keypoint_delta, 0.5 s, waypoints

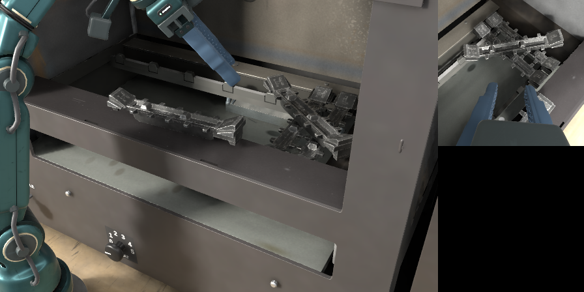R 2 289 593, 58 80 14, 14 7 -99, 34. Camera 489, -2 57 82, 100 3 0

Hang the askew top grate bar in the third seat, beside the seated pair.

R547526543543470483469521519
